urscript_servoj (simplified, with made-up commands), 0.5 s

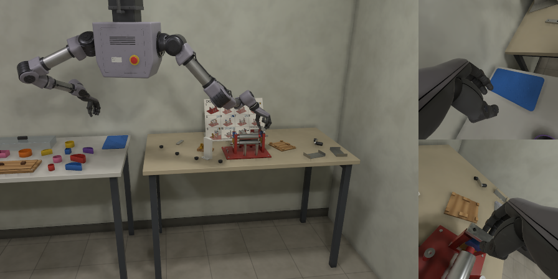R joints 0 40 71 3 -64 76, 385 -682 167, -3 -2 -100, 25 -97 1, 17, tips 14 31 124, 22 63 125, 5 63 125, -12 43 56, -28 40 51. L joints -46 62 126 25 -32 26, 318 385 231, 1 0 -100, -94 34 -1, 31, tips 15 -24 124, 23 -70 125, 5 -70 125, -13 -70 121, -33 -71 109. Torso joints 683. Base. Camera -1683 -619 822, 93 12 -34, 13 -99 0
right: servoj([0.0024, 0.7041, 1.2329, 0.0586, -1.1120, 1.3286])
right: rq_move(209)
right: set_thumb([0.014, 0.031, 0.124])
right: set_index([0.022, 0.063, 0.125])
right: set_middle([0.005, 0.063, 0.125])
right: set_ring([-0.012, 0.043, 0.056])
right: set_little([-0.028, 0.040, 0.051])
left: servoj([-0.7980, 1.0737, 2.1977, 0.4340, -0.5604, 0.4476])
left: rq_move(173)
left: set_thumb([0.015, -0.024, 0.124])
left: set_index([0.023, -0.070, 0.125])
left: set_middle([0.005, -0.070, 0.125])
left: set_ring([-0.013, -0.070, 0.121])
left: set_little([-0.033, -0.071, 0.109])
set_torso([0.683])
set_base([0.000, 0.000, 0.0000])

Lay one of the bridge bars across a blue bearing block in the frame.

right: servoj([0.0175, 0.6836, 1.1927, 0.0373, -1.0831, 1.3249])
right: rq_move(247)
right: set_thumb([0.016, 0.044, 0.120])
right: set_index([0.021, 0.057, 0.123])
right: set_middle([0.005, 0.057, 0.122])
right: set_ring([-0.012, 0.042, 0.056])
right: set_little([-0.027, 0.040, 0.051])
left: servoj([-0.7990, 1.0758, 2.1973, 0.4328, -0.5588, 0.4502])
left: set_index([0.022, -0.070, 0.125])
left: set_middle([0.005, -0.069, 0.125])
left: set_ring([-0.012, -0.070, 0.121])
